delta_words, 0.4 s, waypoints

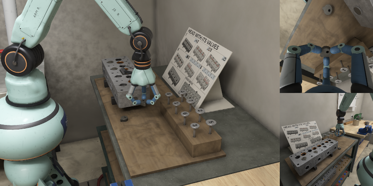R -5 557 1006, 0 100 1, 88 0 47, 25, tips 0 -21 131, 17 10 131, -17 10 131. Base. Camera 681, -2 45 89, 100 4 0

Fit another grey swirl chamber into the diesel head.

R left 27 up 17 away 51 cw 25 close 15t500515489i479488481m521488481 B500500500
